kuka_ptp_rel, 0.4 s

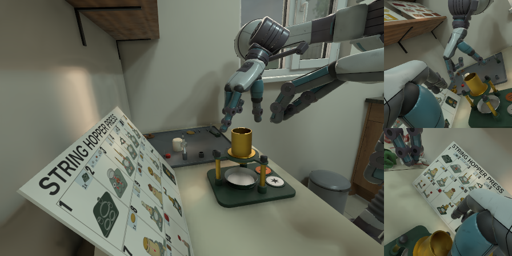R joints 106 46 -95 128 52 -64 59, 594 -29 205, 4 -2 -100, 85 52 2, 84, tips 21 -14 152, 22 128 153, 8 54 93. L joints -20 110 15 133 44 2 40, 536 192 234, 26 -36 -90, -51 73 -45, 119, tips 21 14 152, 30 -130 154, 6 -130 154. Torso joints 517. Base. Camera 742 435 344, -1 -95 -30, -100 4 -7

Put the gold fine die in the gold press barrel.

R: PTP_REL {A1 0.65, A2 4.62, A3 0.92, A4 1.35, A5 -1.58, A6 -3.58, A7 6.95}
R: GRIP(64.6)
R: SET_thumb({thumb_x 0.0, thumb_y 13.7, thumb_z 0.7})
R: SET_index({index_x -0.1, index_y -14.5, index_z 1.6})
